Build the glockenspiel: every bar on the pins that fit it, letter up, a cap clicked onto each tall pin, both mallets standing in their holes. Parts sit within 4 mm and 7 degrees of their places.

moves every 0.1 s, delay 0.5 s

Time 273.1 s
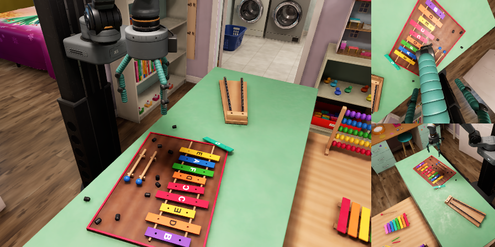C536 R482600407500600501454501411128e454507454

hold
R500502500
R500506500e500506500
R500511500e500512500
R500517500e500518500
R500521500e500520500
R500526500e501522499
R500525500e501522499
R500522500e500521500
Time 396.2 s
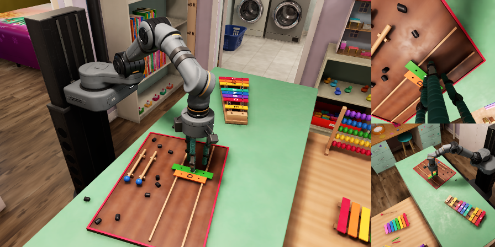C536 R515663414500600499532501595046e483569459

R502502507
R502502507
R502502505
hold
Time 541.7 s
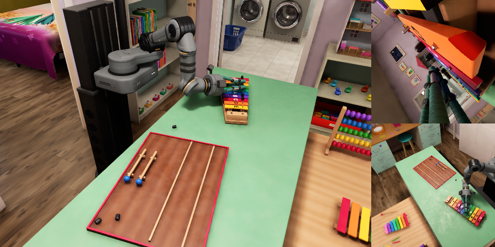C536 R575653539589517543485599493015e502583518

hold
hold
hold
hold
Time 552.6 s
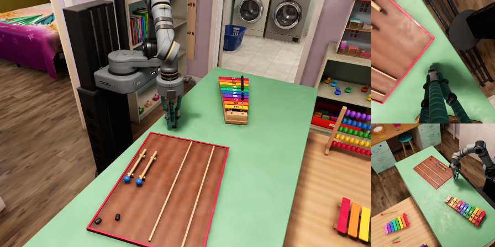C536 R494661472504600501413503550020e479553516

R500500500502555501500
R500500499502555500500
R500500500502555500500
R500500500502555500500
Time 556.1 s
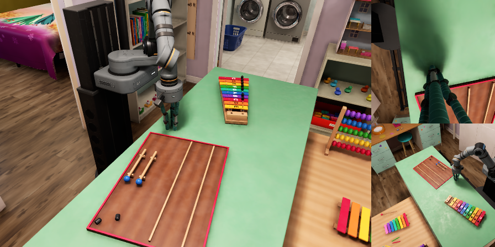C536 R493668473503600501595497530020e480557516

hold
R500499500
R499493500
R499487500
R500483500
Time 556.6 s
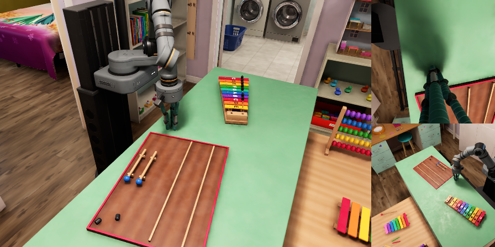C536 R493668473503600501595497530017e480557516

R500483500500496500500
R500489500500477500500
R500496500499457500500
R500500499498448500500
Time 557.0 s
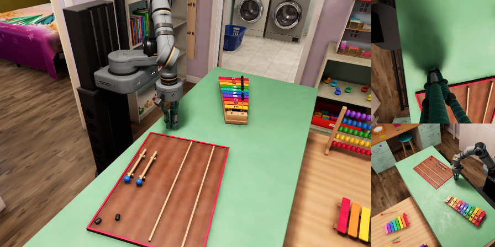C536 R492666473503600501595497530016e480557517

R500501500498445500500
R500500500498445500500
R500500500498445499500
R500500500498445500500
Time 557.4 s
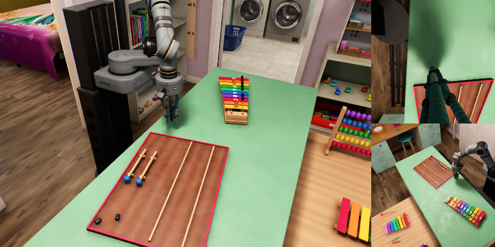C536 R492661473503600501586497551016e479554519

R500500500498445500500
R500500500498445500500
R500500500499445500500
R500500500499445500500
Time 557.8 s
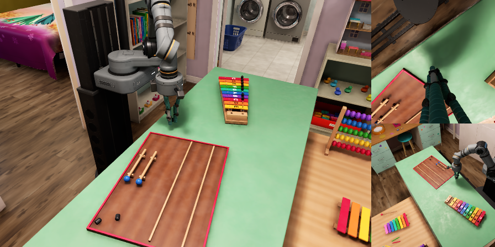C536 R493661473503600501522499598016e479553519

R502500501498448499500
R511497508498466495500
R522494516499486491500
R531493523500494487500
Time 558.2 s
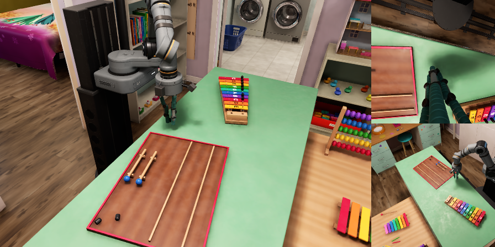C536 R492661473503600501444501583016e479552518

R535493527500495483500
R537493527500495481500e495498522
R538493528499495481500e496498521
R538493528498495482500e497498518
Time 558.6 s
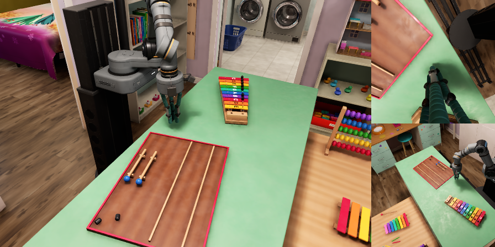C536 R496660475508600501407507536016e478551519

R538493527498495482500e498500515
R539493528499495481500
R539494529498496481500
R539494529497496481500
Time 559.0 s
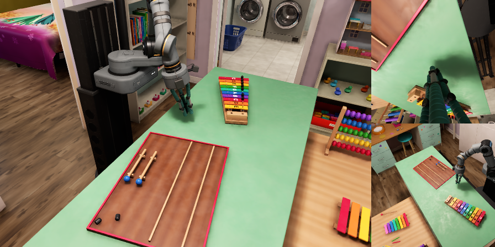C536 R511657486532595502409530528016e477549527

R538494529497496482500
R538494528497496482500
R539494529497496481500
R539494529496496481500
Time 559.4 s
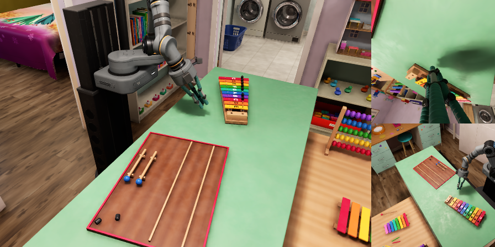C536 R528654498556583502419554521016e476549534

R539494529496497481500
R540495529496498481500
R539495528496498481500
R538495528495498482500
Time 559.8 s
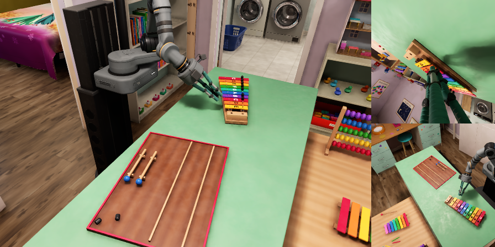C536 R544651510575566502435575514016e478552537

R534496526496498484500
R524501519497499487500e516529507
R514506511498499491500
R505505505
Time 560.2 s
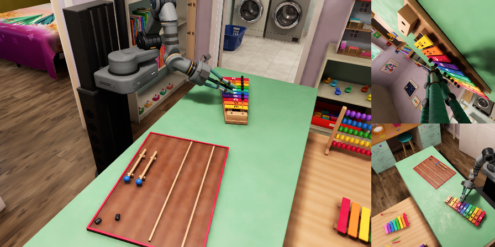C536 R561649522590543502457590506016e483560537

hold
hold
hold
hold
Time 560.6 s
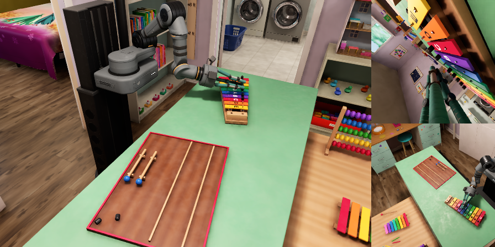C536 R573649531597523502477597500016e492573539

hold
hold
hold
hold
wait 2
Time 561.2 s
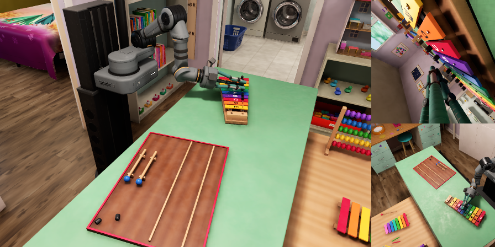C536 R574650532598522502478598499016e493576539

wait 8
R501507501
R502513502
R502512502
R501508501
R499507500
R498508500
R498510500500500502500
R497512501500500504500
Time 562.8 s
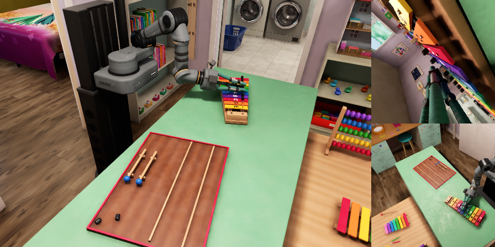C536 R574653532598521502479598499016e495579538

R498512501500500504500
R498511501
R499506501500500502500
R500502501500500501500
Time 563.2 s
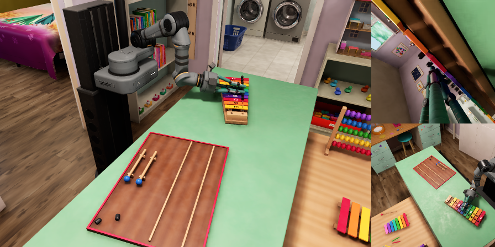C536 R574656532598521502479598499016e496582537

R500501501
hold
hold
hold
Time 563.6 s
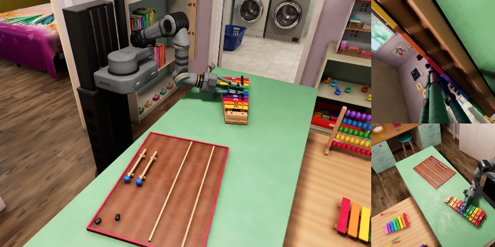C536 R574657532598522502478598499016e496583537

hold
hold
hold
hold
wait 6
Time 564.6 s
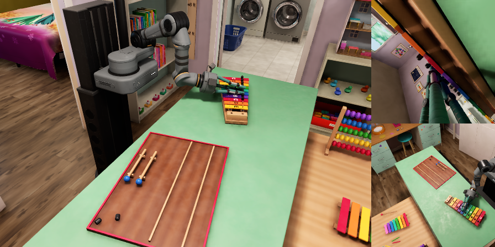C536 R574657532597522502478598499016e496582537

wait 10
R500501501500500500510
R500501501500500500505
hold
R500501500
hold
R500494503
R501484506
R505483521
R508492540
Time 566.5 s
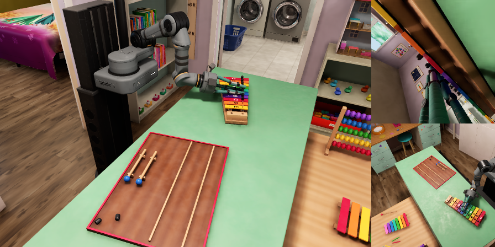C536 R574657532598522501478598499020e496583537

R510500550
R511501551
R510501550501500500500
R510500550
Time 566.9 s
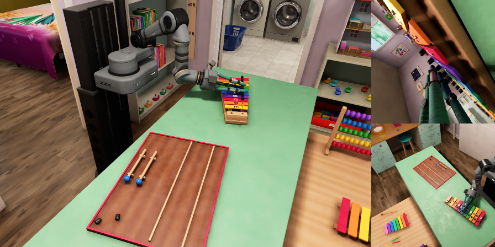C536 R574652534598522501478598499021e495580539

R508501544
R506501534e509501529
R504500520
hold
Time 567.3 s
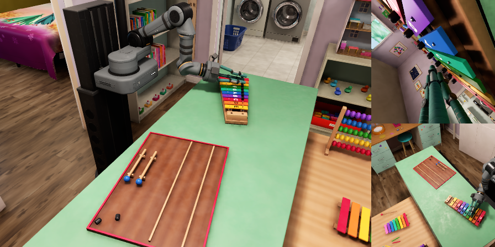C536 R579652554597522502478597499021e500577554

hold
hold
R500501499500500500479
R500502499499500499500
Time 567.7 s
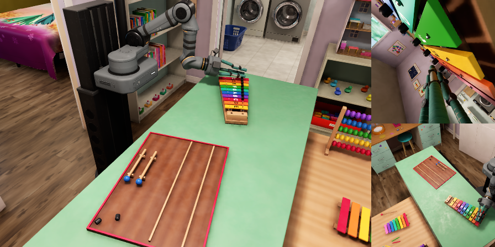C536 R582652571597523502477597500021e504577570

R500505499
R499509500500500501500
R499515500500500504500
R497521501500500507500
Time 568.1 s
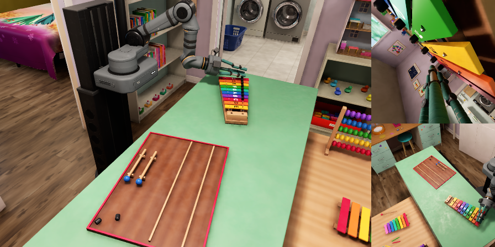C536 R582652572597522502478597500021e505577572

R496527501500500509500
R495533502500499510500
R494535502
R495532502
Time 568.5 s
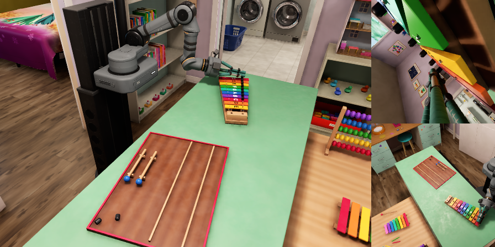C536 R582654571597522501478597499002e506579571

R504504500500500501510
R504504500500500501504
R504504500
hold
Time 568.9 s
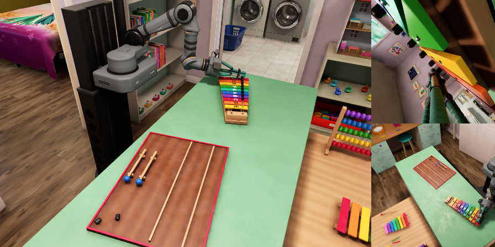C536 R582655571597523501477597500002e507579571

hold
R499493497501500502518
R497484492502501503500
R492481477506501505500
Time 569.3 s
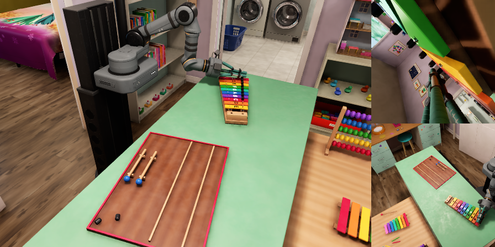C536 R583655571598522501478598500003e507580571

R486487462509502509500
R483495450512503511500e477473465
R482500447513503512500e474479466
R480502446512504512500e479481467
